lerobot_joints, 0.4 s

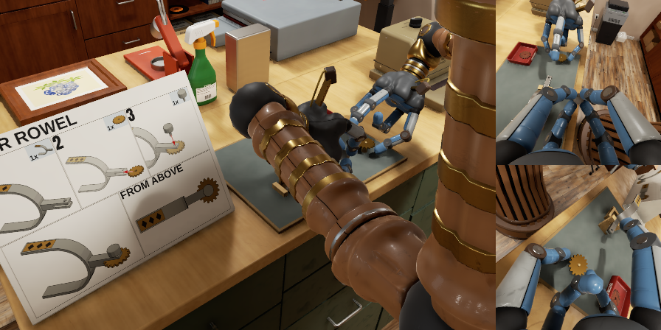R joints 39 19 -23 55 47 -97 -33, 555 -270 938, -13 71 -69, 99 17 0, 49, tips 0 -34 179, 109 0 179, 0 35 179, 26 0 113. L joints 15 -16 -25 103 42 -76 65, 446 -80 1041, 12 -76 -64, -49 -61 62, 15, tips 0 18 179, 17 0 179, 0 -17 178, -18 0 179. Torso joints 736. Camera -65 438 1572, 67 -41 -62, -51 -86 0
{"right_j1.pos": 38.9, "right_j2.pos": 18.6, "right_j3.pos": -23.4, "right_j4.pos": 54.9, "right_j5.pos": 47.0, "right_j6.pos": -96.7, "right_j7.pos": -32.9, "right_grip.pos": 25, "right_thumb_x.pos": 0.0, "right_thumb_y.pos": -34.4, "right_thumb_z.pos": 178.8, "right_index_x.pos": 109.5, "right_index_y.pos": 0.0, "right_index_z.pos": 179.0, "right_middle_x.pos": 0.2, "right_middle_y.pos": 34.7, "right_middle_z.pos": 179.2, "right_ring_x.pos": 25.8, "right_ring_y.pos": 0.0, "right_ring_z.pos": 113.0, "left_j1.pos": 15.1, "left_j2.pos": -15.7, "left_j3.pos": -24.6, "left_j4.pos": 103.3, "left_j5.pos": 42.3, "left_j6.pos": -75.6, "left_j7.pos": 65.2, "left_grip.pos": 8, "left_thumb_x.pos": 0.0, "left_thumb_y.pos": 17.6, "left_thumb_z.pos": 178.6, "left_index_x.pos": 17.1, "left_index_y.pos": -0.1, "left_index_z.pos": 179.1, "left_middle_x.pos": 0.1, "left_middle_y.pos": -17.4, "left_middle_z.pos": 178.3, "left_ring_x.pos": -17.7, "left_ring_y.pos": 0.2, "left_ring_z.pos": 178.7, "t1.pos": 735.7}

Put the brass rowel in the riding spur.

{"right_j1.pos": 38.9, "right_j2.pos": 18.5, "right_j3.pos": -23.4, "right_j4.pos": 55.0, "right_j5.pos": 47.0, "right_j6.pos": -96.8, "right_j7.pos": -32.8, "right_grip.pos": 12, "right_thumb_x.pos": 0.0, "right_thumb_y.pos": -24.8, "right_thumb_z.pos": 178.9, "right_index_x.pos": 109.4, "right_index_y.pos": 0.0, "right_index_z.pos": 179.0, "right_middle_x.pos": 0.2, "right_middle_y.pos": 24.4, "right_middle_z.pos": 178.0, "right_ring_x.pos": 25.8, "right_ring_y.pos": 0.0, "right_ring_z.pos": 113.5, "left_j1.pos": 15.1, "left_j2.pos": -15.7, "left_j3.pos": -24.6, "left_j4.pos": 103.4, "left_j5.pos": 42.3, "left_j6.pos": -75.7, "left_j7.pos": 65.2, "left_grip.pos": 0, "left_thumb_x.pos": 0.0, "left_thumb_y.pos": 6.7, "left_thumb_z.pos": 172.7, "left_index_x.pos": 2.1, "left_index_y.pos": 1.7, "left_index_z.pos": 171.1, "left_middle_x.pos": -0.9, "left_middle_y.pos": -5.4, "left_middle_z.pos": 171.3, "left_ring_x.pos": -1.8, "left_ring_y.pos": 1.9, "left_ring_z.pos": 169.8, "t1.pos": 735.7}
